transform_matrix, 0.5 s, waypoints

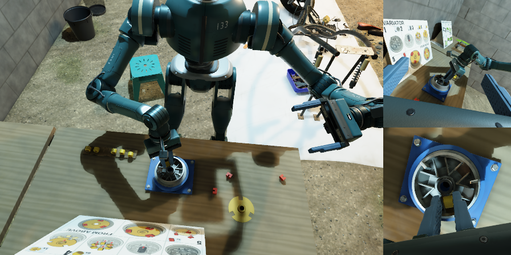R 495 -88 924, 23 14 -96, 51 -86 -1, 18. L 485 290 1186, 28 -96 -7, -94 -28 18, 110. Base. Camera 858 13 1703, -55 -3 -83, -9 100 2
right matrix: 0.832 0.506 0.227 0.495 0.487 -0.862 0.139 -0.088 0.266 -0.005 -0.964 0.924; gripper: 0.018
left matrix: 0.190 -0.942 0.276 0.485 -0.017 -0.284 -0.959 0.290 0.982 0.178 -0.070 1.186; gripper: 0.110
base: 0.000 0.000 0.000

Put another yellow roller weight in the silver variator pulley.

right matrix: 0.652 0.713 0.257 0.480 0.662 -0.701 0.265 -0.151 0.369 -0.003 -0.929 0.948
